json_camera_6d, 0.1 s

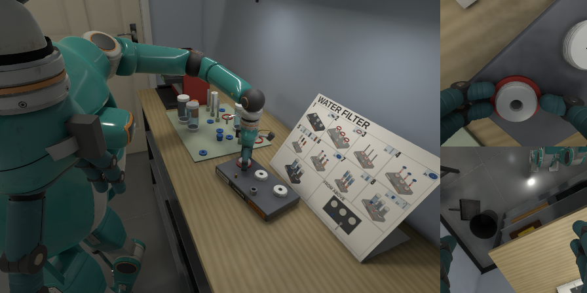R -142 87 255, -5 83 56, 4 -56 83, 126, tips 0 -75 146, 12 74 147, -12 74 147. L 88 57 879, -4 83 56, -17 54 -82, 45, tips 0 35 131, 12 -26 131, -12 -28 131. Base. Camera 571, 5 -83 -56
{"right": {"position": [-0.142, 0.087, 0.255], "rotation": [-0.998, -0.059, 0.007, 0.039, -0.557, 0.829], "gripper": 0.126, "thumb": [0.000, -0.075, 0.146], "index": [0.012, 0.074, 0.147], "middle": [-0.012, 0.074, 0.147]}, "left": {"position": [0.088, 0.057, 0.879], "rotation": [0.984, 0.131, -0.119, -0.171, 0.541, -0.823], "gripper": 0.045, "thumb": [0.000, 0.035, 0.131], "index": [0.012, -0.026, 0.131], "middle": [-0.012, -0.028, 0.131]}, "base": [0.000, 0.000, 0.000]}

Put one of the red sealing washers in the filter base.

{"right": {"position": [-0.142, 0.087, 0.255], "rotation": [-0.998, -0.059, 0.007, 0.039, -0.557, 0.829], "gripper": 0.126, "thumb": [0.000, -0.075, 0.146], "index": [0.012, 0.074, 0.147], "middle": [-0.012, 0.074, 0.147]}, "left": {"position": [0.088, 0.056, 0.878], "rotation": [0.984, 0.131, -0.119, -0.171, 0.542, -0.823], "gripper": 0.030, "thumb": [0.000, 0.030, 0.130], "index": [0.012, -0.022, 0.129], "middle": [-0.012, -0.022, 0.129]}, "base": [0.000, 0.000, 0.000]}
